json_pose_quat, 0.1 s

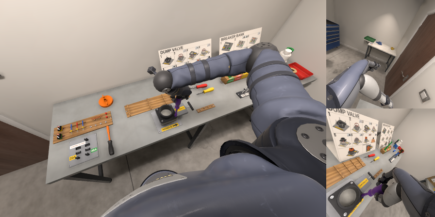R 437 -238 1115, -1 0 -100, 29 -96 0, 20, tips 15 28 124, 24 60 125, 5 66 124, -11 43 56, -22 42 51. L 399 405 1463, 74 40 -54, 48 -88 0, 96, tips 15 12 123, 21 -106 124, 4 -106 125, -13 -107 122, -28 -104 102. Base. Head -22 57. Camera 116 -25 1614, 50 -21 -84, -38 -93 0
{"right": {"position": [0.437, -0.238, 1.115], "rotation": [0.001, -0.989, -0.146, 0.006], "gripper": 0.020, "thumb": [0.015, 0.028, 0.124], "index": [0.024, 0.060, 0.125], "middle": [0.005, 0.066, 0.124], "ring": [-0.011, 0.043, 0.056], "little": [-0.022, 0.042, 0.051]}, "left": {"position": [0.399, 0.405, 1.463], "rotation": [0.119, -0.850, -0.217, -0.464], "gripper": 0.096, "thumb": [0.015, 0.012, 0.123], "index": [0.021, -0.106, 0.124], "middle": [0.004, -0.106, 0.125], "ring": [-0.013, -0.107, 0.122], "little": [-0.028, -0.104, 0.102]}, "base": [0.000, 0.000, 0.000], "head": [-0.390, 1.000]}

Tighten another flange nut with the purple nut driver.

{"right": {"position": [0.437, -0.239, 1.119], "rotation": [0.005, -0.976, -0.218, 0.004], "gripper": 0.005, "thumb": [0.017, 0.053, 0.115], "index": [0.022, 0.050, 0.121], "middle": [0.005, 0.051, 0.119], "ring": [-0.011, 0.044, 0.056], "little": [-0.021, 0.041, 0.052]}, "left": {"position": [0.398, 0.404, 1.463]}, "head": [-0.388, 0.998]}
